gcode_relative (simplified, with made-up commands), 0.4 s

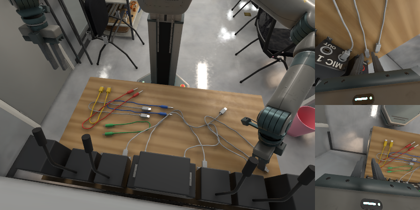R 497 -401 204, 17 0 -99, 0 100 0, 30. L 750 483 35, 25 34 -91, -80 61 0, 30. Base. Camera 933 81 693, -52 -7 -85, -13 99 0

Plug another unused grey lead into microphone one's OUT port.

T2 G91 G1 X1.1 Y1.6 Z-8.1
